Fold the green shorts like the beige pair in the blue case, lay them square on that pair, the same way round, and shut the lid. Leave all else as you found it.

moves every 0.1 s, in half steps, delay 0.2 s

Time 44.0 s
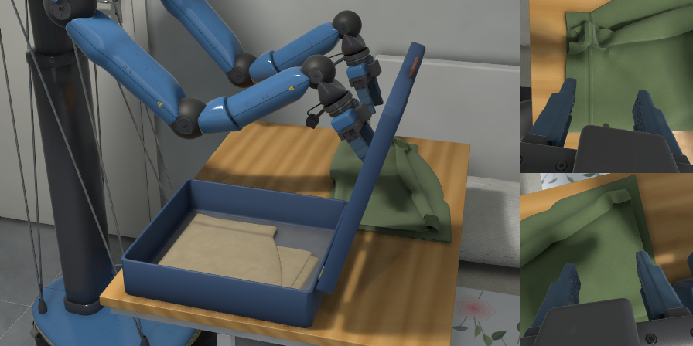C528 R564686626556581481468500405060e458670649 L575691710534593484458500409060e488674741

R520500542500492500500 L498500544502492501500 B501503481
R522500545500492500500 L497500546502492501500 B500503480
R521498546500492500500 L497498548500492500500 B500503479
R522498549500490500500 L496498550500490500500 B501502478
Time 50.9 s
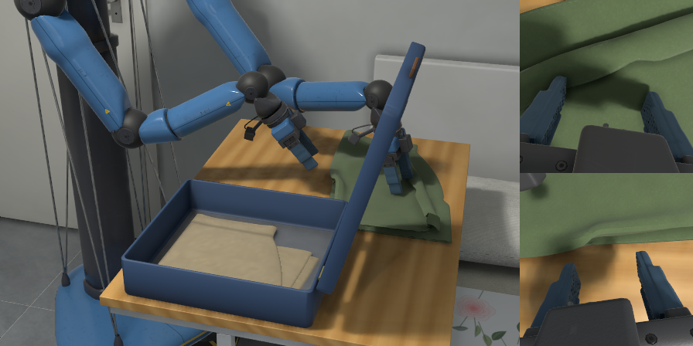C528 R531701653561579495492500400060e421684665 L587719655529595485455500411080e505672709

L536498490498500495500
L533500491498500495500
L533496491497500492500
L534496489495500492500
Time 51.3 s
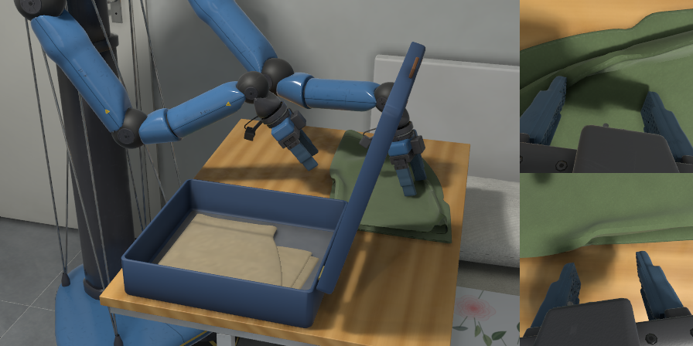C528 R531701653561579495492500400060e421684665 L595719653533593484455500411080e509667707

L534496489495500492500
L529494492495500492500
L522494493497500492500
L510492495
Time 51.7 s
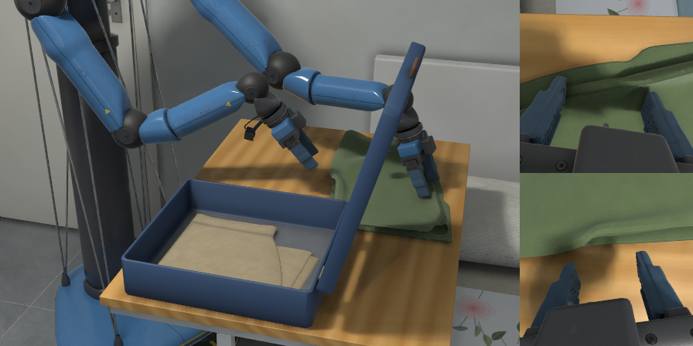C528 R531701653561579495492500400060e421684665 L603718650538590481455500411080e513662706

L501488498
L496484499
L492478499
L487474499501500503500
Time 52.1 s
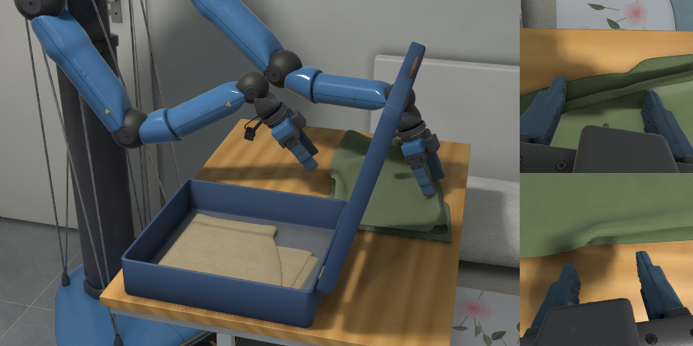C528 R531701653561579495492500400060e421684665 L605716650541589480455500411080e514661705

L483472500502500505500
L477468500502500505500
L473468503502500505500
L482478502502500505500
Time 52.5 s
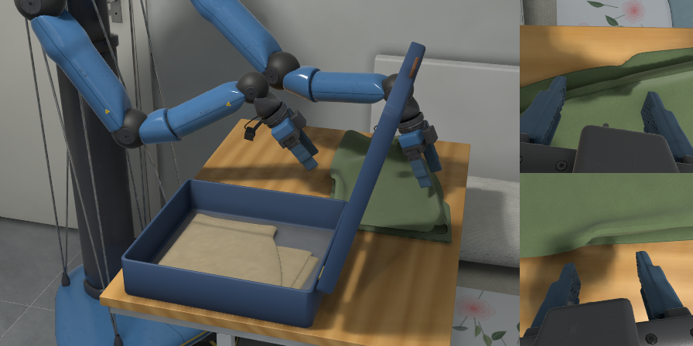C528 R531701653561579495492500400060e421684665 L602710649539590481455500411080e513662705

hold
hold
hold
R522504510500500500504 L503504499
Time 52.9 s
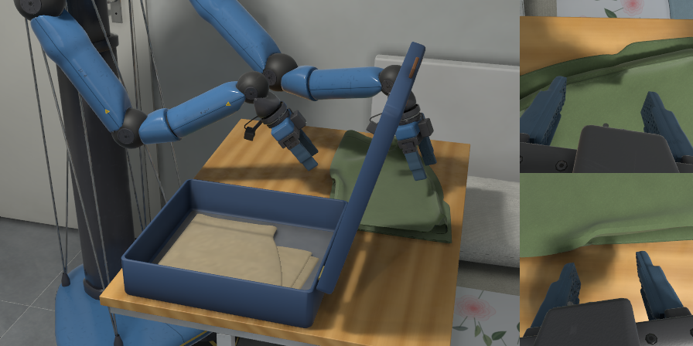C528 R531701653561579495492500400060e421684665 L599706649536591482455500411080e512663705

R543510521500500500510 L506510496499498497497
R555516525 L508514495499496497500
R555520525498500499516 L509516493499496497500
R549522523 L509518493
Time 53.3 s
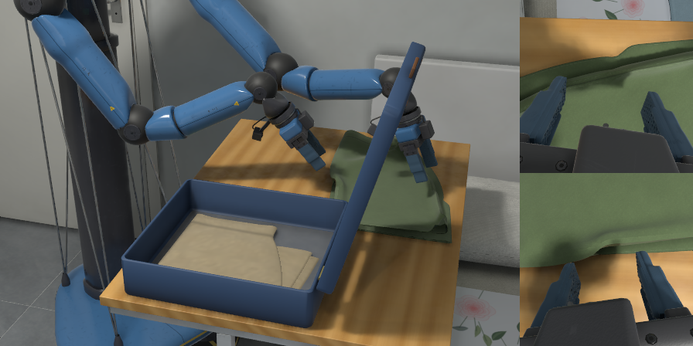C528 R538702656561579495492500400060e425682666 L600708649537591482456500410080e512662705

R542524518 L506520496500498500500
R531528514 L503518497
R522532509 L503520497
R518532505 L503522497
